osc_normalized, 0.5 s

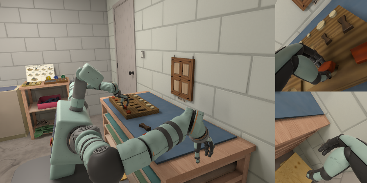R 497 -457 150, 0 -4 -100, 97 26 -1, 50, tips 13 8 104, 17 70 106, 4 71 105. L 485 404 74, 1 0 -100, -97 -25 -1, 16, tips 14 -26 104, 18 -54 105, 4 -55 105. Base. Camera 58 -887 568, 37 89 -27, 92 -40 -3

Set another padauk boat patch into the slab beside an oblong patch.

[0.000, 0.000, 0.000, 0.000, 0.000, 0.000, -0.25, 0.000, 0.000, 0.000, 0.000, 0.000, 0.000, 0.000, 0.000, 0.000, -0.015, -0.001, -0.043, 0.005, -0.014, 0.013, 0.96, -0.007, 0.000, 0.001, 0.000, 0.000, 0.000, 0.000, 0.000, 0.000, 0.000, 0.000, 0.000]
